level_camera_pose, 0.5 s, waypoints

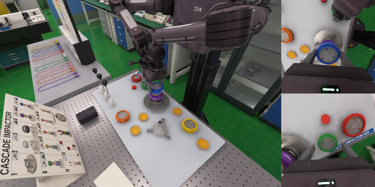R -7 587 726, 0 100 0, -15 0 99, 91. L 50 514 573, 0 100 0, 82 0 58, 77. Base. Camera 652, -5 70 71, 100 7 0
R498647432500600500485500599091 L512629393500600500582500558077 B500500500

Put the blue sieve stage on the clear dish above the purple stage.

R498647431500600500485500599091 L512630393499600500582500557067
